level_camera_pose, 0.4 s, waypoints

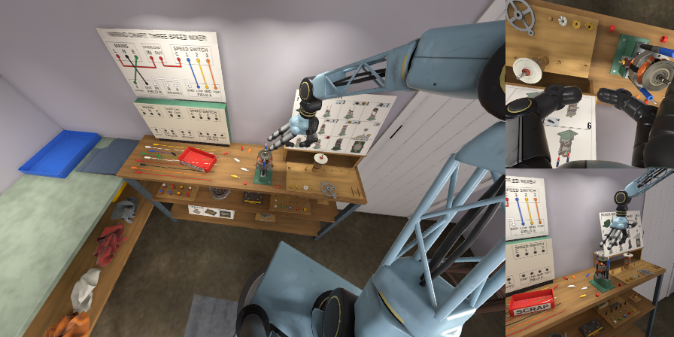R 204 583 550, -3 100 0, -100 -3 0, 21, tips 0 -23 158, 30 123 159, 0 21 160, -30 124 157. Camera 806, 0 81 58, 100 0 0
R551646387497600500400497500021t500500500i500500500m500500500r500500500

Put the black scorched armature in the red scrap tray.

R517646386496600500401496512021i500502498m500499500
